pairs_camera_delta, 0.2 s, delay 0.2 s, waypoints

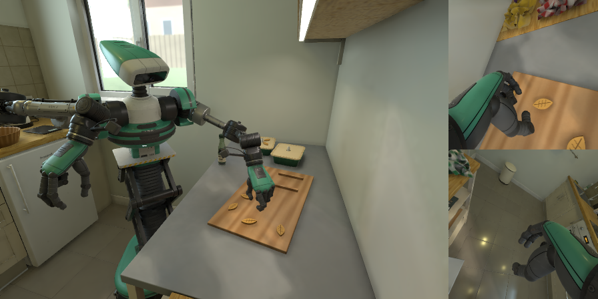R -373 118 557, 0 93 36, -51 31 -80, 40, tips 15 20 124, 24 74 125, 6 74 125, -10 40 66, -22 39 59. L 104 191 778, -5 90 43, -37 -42 83, 22, tips 16 -21 106, 17 -73 108, 6 -44 75, -10 -40 67, -21 -39 60. Base. Camera 540, 0 -93 -36

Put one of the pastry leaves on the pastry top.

R: position x=+1 y=+0 z=+0 grip=-1 thumb thumb_x=+0 thumb_y=+0 thumb_z=+0 middle middle_x=+0 middle_y=+0 middle_z=+0 ring ring_x=+0 ring_y=+0 ring_z=+0 little little_x=+0 little_y=+0 little_z=+0 | L: position x=-13 y=+20 z=+3 rotation rx=-3.8 ry=+14.9 rz=+4.2 thumb thumb_x=+0 thumb_y=+0 thumb_z=+0 index index_x=+0 index_y=+0 index_z=-1 middle middle_x=+1 middle_y=+0 middle_z=+0 ring ring_x=+0 ring_y=+0 ring_z=+0 little little_x=+1 little_y=+0 little_z=-1 | base forward=+0 left=+0 turn_left=+0.0
